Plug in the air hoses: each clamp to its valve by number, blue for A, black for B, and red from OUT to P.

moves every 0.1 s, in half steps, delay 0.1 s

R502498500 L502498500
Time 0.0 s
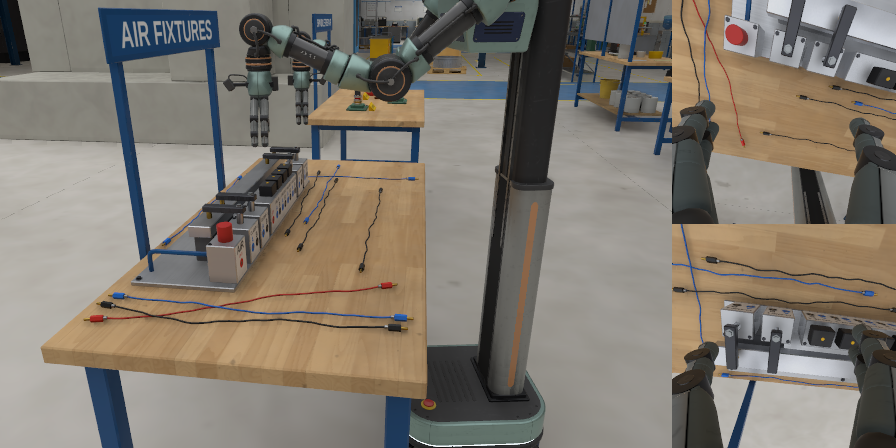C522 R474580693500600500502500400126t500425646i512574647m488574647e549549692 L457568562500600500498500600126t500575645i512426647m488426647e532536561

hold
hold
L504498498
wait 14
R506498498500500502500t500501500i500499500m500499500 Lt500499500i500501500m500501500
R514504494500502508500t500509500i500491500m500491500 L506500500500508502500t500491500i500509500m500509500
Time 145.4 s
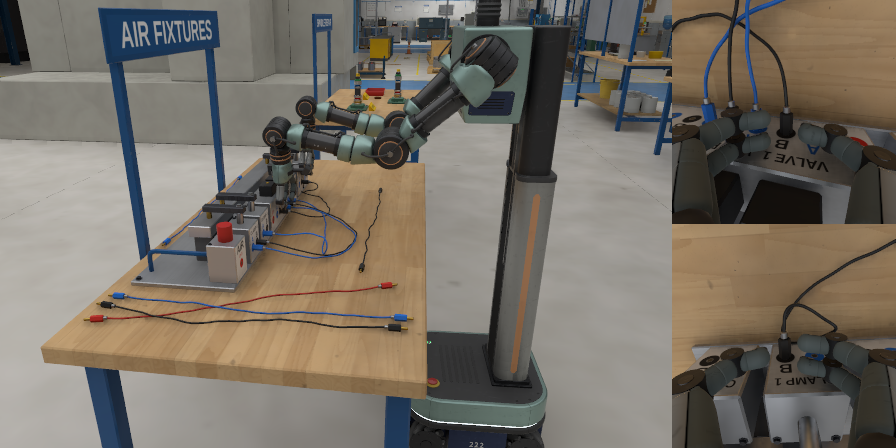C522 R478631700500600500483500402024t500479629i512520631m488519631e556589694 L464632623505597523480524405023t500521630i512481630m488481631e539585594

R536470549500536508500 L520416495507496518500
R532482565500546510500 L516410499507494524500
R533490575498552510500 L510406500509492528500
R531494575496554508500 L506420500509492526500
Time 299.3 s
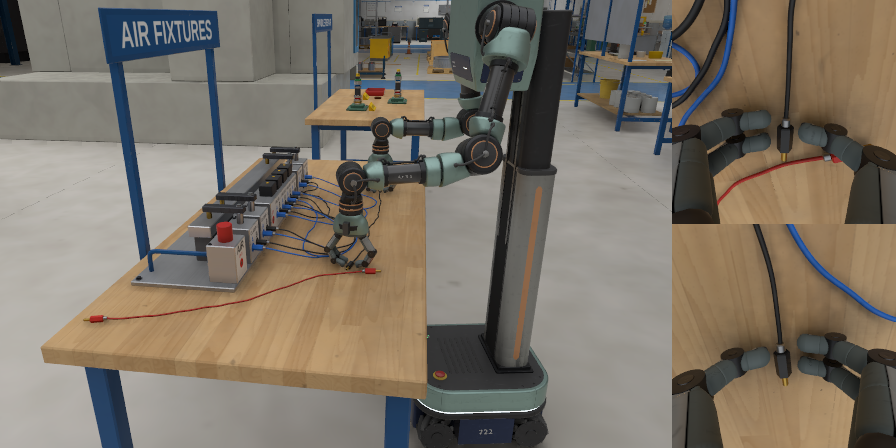C522 R541652705500600500402500519023t500479630i512519631m488520631e621589706 L509652554500600500593500463023t500521630i512481631m488481630e587583564

Ri500495500m500494500 Li500505500m500505500
Rt500504500i500495500m500494500 Lt500496500i500505500m500505500
Ri500495500m500494500 Lt500497500i500505500m500505500
Rt500498500i500495500m500499500 Li500505500m500505500
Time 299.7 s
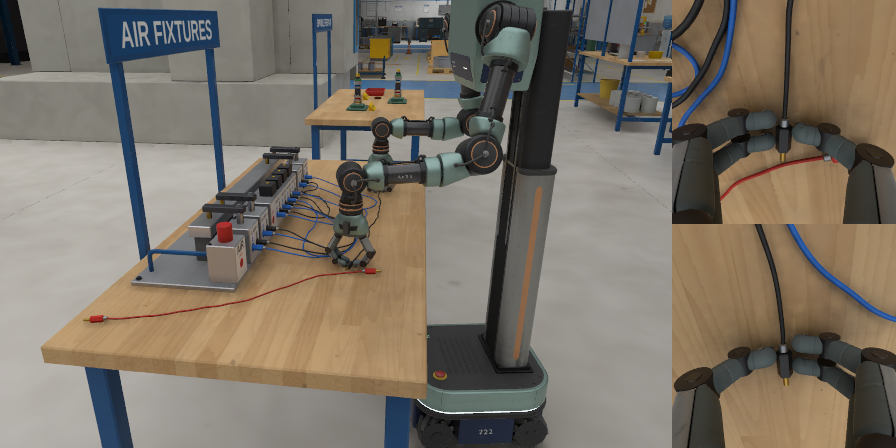C522 R541652705500600500402500519012t500485630i512514631m488514631e621589706 L509652554500600500593500463013t500516630i512486631m488486631e587583564

Ri500495500m500500499 Lt500502500i500505500m500500499
Rt500498499i500495500 Lt500496497i500504498m500504498
Ri500495499 Lt500486490i500510493m500512493
Rt500511494i500493496m500491496 Lt500477482i500516488m500519488
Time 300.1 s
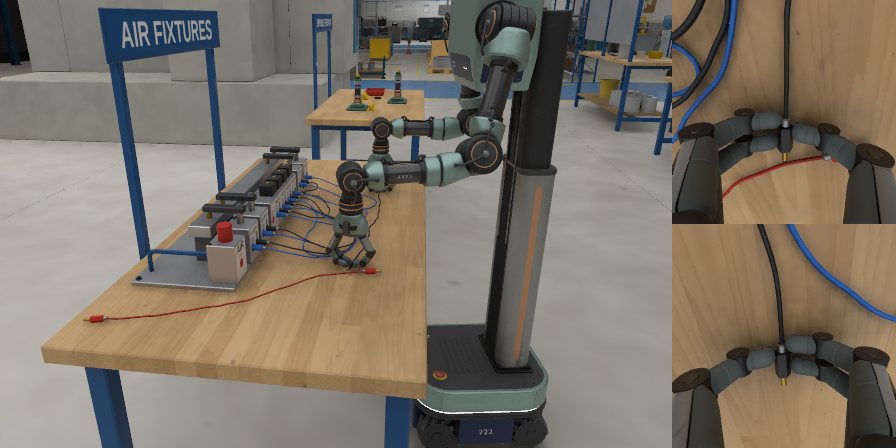C522 R541652706500600500402500519011t500483630i512509631m488513631e621589706 L509652554500600500593500463010t500516630i512490631m488487631e587583564

Rt500520487i500487491m500484491 Lt500476481i500518487m500520486
Rt500526480i500483486m500479486 Lt500477482i500518488m500520487
Rt500523483i500482487m500480487 Lt500477482i500519488m500521487
Rt500523483
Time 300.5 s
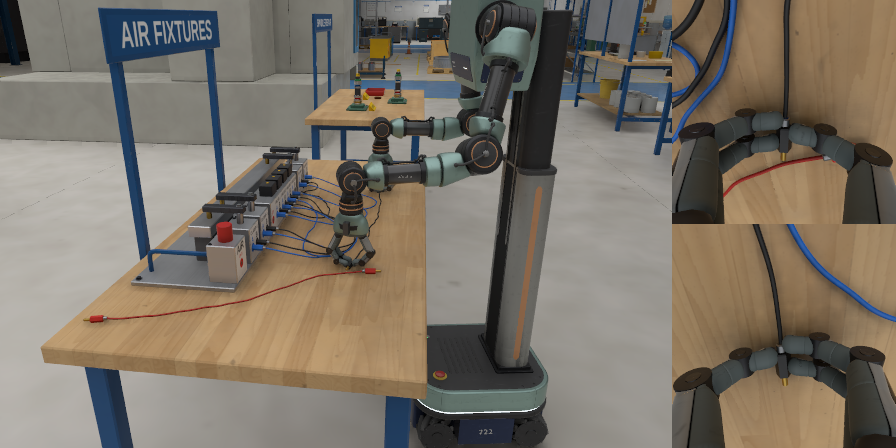C522 R541652705500600500402500519005t500486629i512507630m488510630e621589706 L509652554500600500593500463005t500512629i512491629m488489630e587583564

Rt500524482i500481486m500480487 Lt500477481i500519487
Ri500480486m500479487
Rt500524480
hold
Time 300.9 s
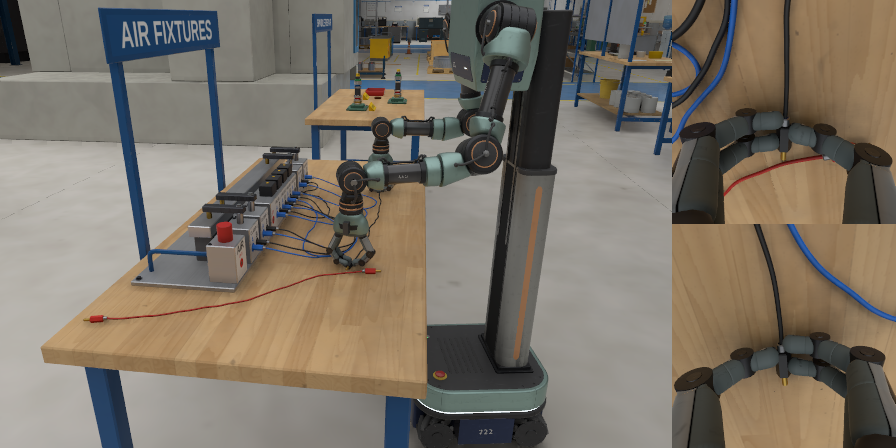C522 R541652705500600500402500519005t500487629i512507630m488510630e621589706 L509652554500600500593500463005t500512629i512491630m488489630e587583563

R500494500t500525480i500479485m500478486 L502496502
R502484500 L502492502
R500468498 L500482502
R502454496t500525479i500478484m500477485 L502474502
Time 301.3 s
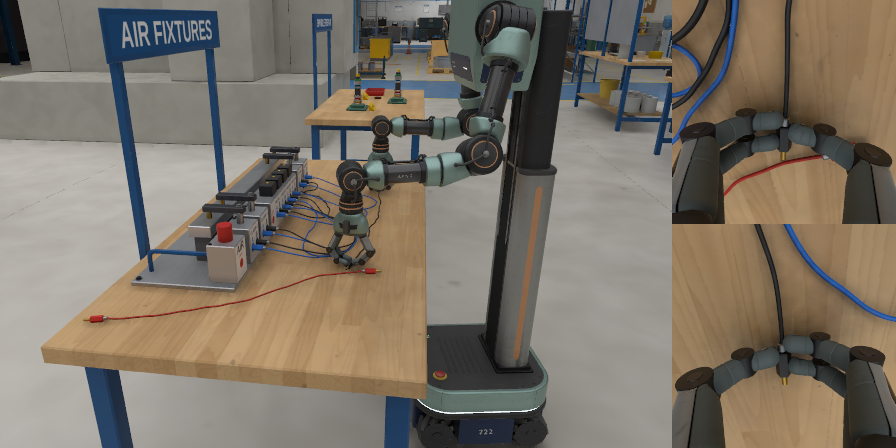C522 R541650705500600500402500519005t500487629i512507631m488510631e621589706 L509651554500600500593500463005t500512629i512491630m488489630e588583563

R498442492500498502500 L504470502
R494438490500494502500 L504466504
R482446497498484500500 L504462508
R468462505496472500500 L504460510
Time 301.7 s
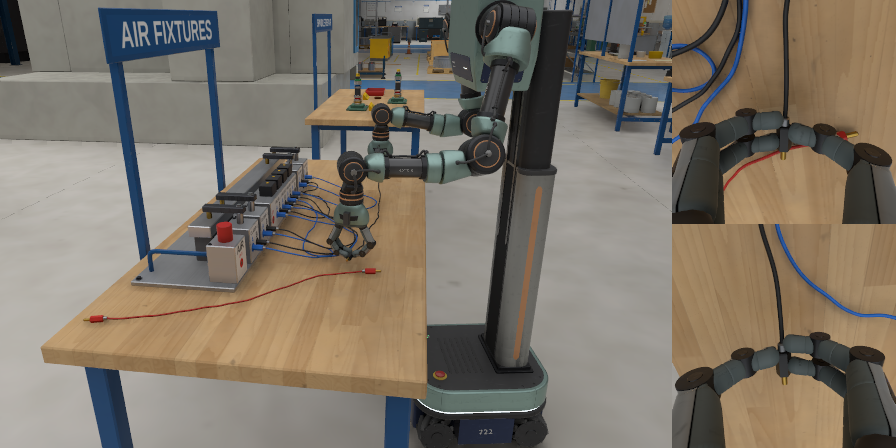C522 R540639703499600500401499516004t500487630i512507631m488510631e620589703 L509645554499600500593500463005t500512629i512491630m488489630e589583562

R455476516494458502500 L504460512
R447486522492450502500 L500458514500502500500
R443492524492448504500 L497464520500510500500
R441492524492446504500 L491466528500516500500
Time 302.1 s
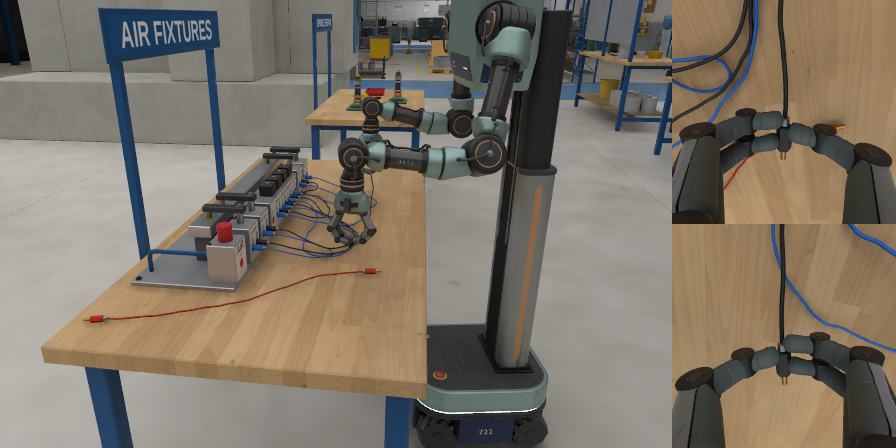C522 R530634706499600495401498486004t500487630i512507631m488510631e611590710 L509637557500600500593500462005t500512629i512491630m488489630e589583561

R443492522492446506500 L485474537500522500500
R441492522492444506500 L480476543500528500500
R441492524492444508500 L478478545500530500500
R441492524492446510500 L478478545500530498500
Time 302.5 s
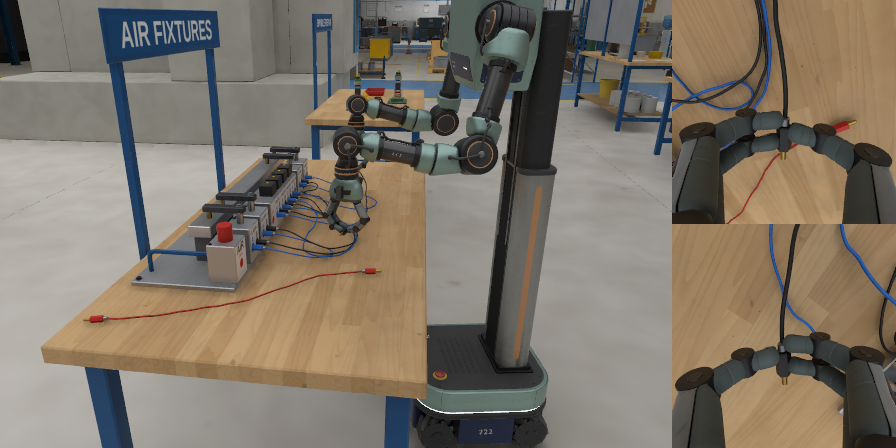C522 R517633711498599489415493449004t500487630i512507631m488510631e598589719 L506632564499600500585500447005t500512629i512491630m488489630e586583566

R443492522492446510500 L478478543500532500500
R445490522492446510500 L480478543500532500500
R445490522494446512500 L480478545500530500500
R445492522494446512500 L480480545500530500500
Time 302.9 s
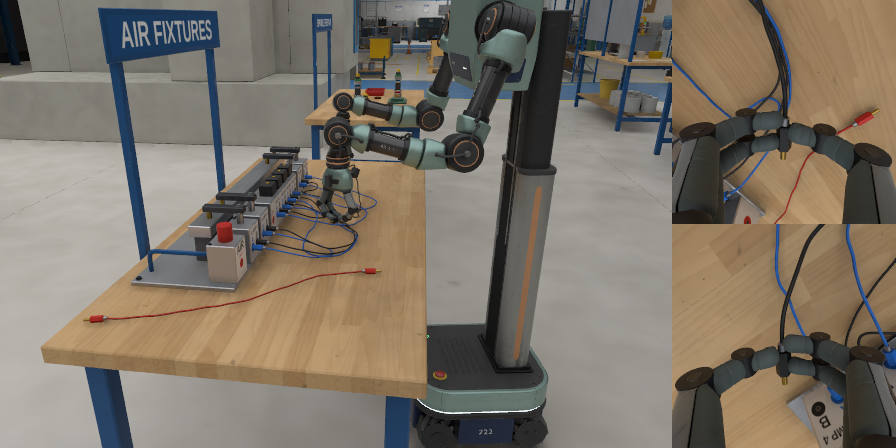C522 R505631716497598483442484420004t500487630i512507631m488510631e587586726 L501628574500600500570500429005t500512629i512491630m488489630e580584575

R445494522494450512500 L478480543500530500500
R445496520494452512500 L478480543500530500500
R455508516496462510500 L478478543500530500500
R462522513496472508500 L480478543500530502500
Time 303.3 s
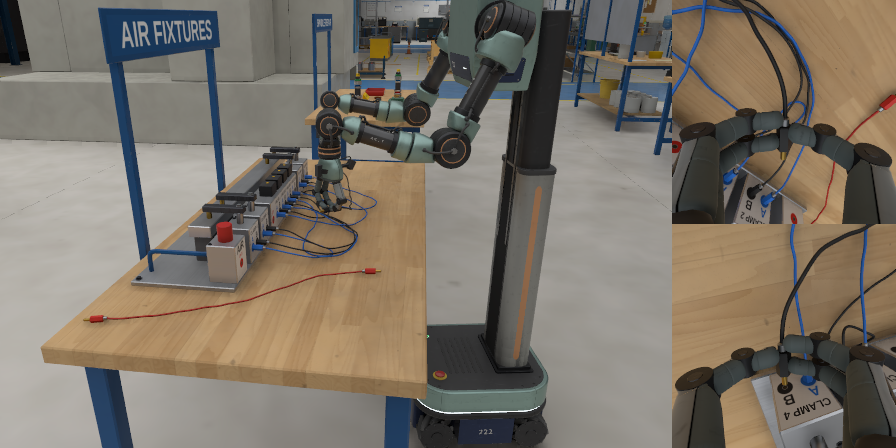C522 R493631720496597477475477406004t500487630i512507631m488510631e576582729 L496624583500600500553500415005t500512629i512491630m488489630e574583584

R476536509498486506500 L481478541500530500500
R486538504 L481480539500528500500
R492530500 L485484531500520500500
R496518498 L491490518500514500500
